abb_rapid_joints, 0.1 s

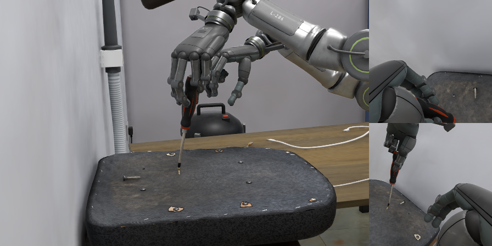R joints 48 12 81 48 -67 -18, 828 -83 374, 27 41 -87, 70 54 47, 44, tips 18 24 148, 28 86 149, 8 86 149, -12 48 79, -26 47 71. L joints 74 2 49 -28 -103 67, 877 173 419, 9 5 -99, -51 -86 -9, 19, tips 17 -37 148, 28 -72 148, 7 -75 149, -12 -51 67, -26 -50 60. Torso joints 480. Camera 677 1450 672, 16 -96 -23, -99 -15 -4
T_ROB_R: MoveAbsJ [47.8,12.0,80.7,47.9,-67.3,-18.1], vmax, fine, tool0;
T_ROB_R: g_MoveTo 44.2;
T_ROB_R: Set_thumb [18.0,24.5,147.8];
T_ROB_R: Set_index [28.3,86.5,148.7];
T_ROB_R: Set_middle [7.6,86.4,149.1];
T_ROB_R: Set_ring [-11.6,48.1,78.6];
T_ROB_R: Set_little [-25.6,46.6,71.1];
T_ROB_L: MoveAbsJ [73.8,2.0,49.1,-27.9,-102.7,66.5], vmax, fine, tool0;
T_ROB_L: g_MoveTo 19.0;
T_ROB_L: Set_thumb [17.0,-36.6,147.6];
T_ROB_L: Set_index [27.7,-71.8,148.3];
T_ROB_L: Set_middle [7.5,-74.9,149.5];
T_ROB_L: Set_ring [-12.0,-51.5,66.8];
T_ROB_L: Set_little [-26.2,-49.8,60.2];
Set_torso [480.2];

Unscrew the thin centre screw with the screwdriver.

T_ROB_R: MoveAbsJ [47.8,12.0,80.6,48.0,-67.3,-18.2], vmax, fine, tool0;
T_ROB_R: g_MoveTo 44.3;
T_ROB_R: Set_thumb [17.9,24.3,147.8];
T_ROB_R: Set_middle [7.6,87.1,148.4];
T_ROB_R: Set_ring [-11.6,48.2,77.8];
T_ROB_R: Set_little [-25.4,46.6,71.2];
T_ROB_L: MoveAbsJ [79.2,1.1,36.5,-29.1,-104.2,78.8], vmax, fine, tool0;
T_ROB_L: g_MoveTo 4.2;
T_ROB_L: Set_thumb [20.4,-62.4,138.6];
T_ROB_L: Set_index [26.2,-63.6,145.5];
T_ROB_L: Set_middle [6.8,-60.0,143.6];
T_ROB_L: Set_ring [-12.1,-51.8,66.6];
T_ROB_L: Set_little [-25.8,-49.9,60.0];
